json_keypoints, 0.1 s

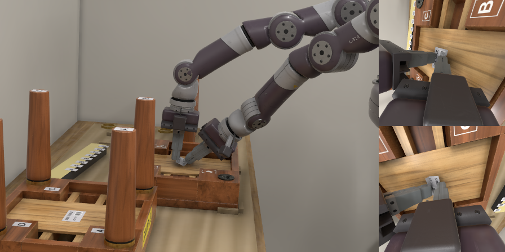R 616 -202 935, 6 0 -100, 100 0 6, 0. L 575 -200 931, 70 -28 -66, -69 -4 -72, 0. Base. Camera 509 1421 1391, 5 -97 -22, -100 -6 6
{"right": {"points": [608.6, -201.9, 1055.0, 606.3, -201.6, 934.6, 626.3, -201.6, 935.9]}, "left": {"points": [491.0, -166.5, 1009.3, 568.1, -200.9, 923.4, 582.0, -200.0, 937.9]}, "base": [0.0, 0.0, 0.000]}

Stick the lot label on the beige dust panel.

{"right": {"points": [609.5, -201.7, 1050.4, 607.1, -201.4, 929.9, 627.4, -201.4, 931.3]}, "left": {"points": [491.0, -166.5, 1009.4, 568.2, -200.8, 923.5, 582.0, -200.0, 937.9]}, "base": [0.0, -0.1, 0.000]}
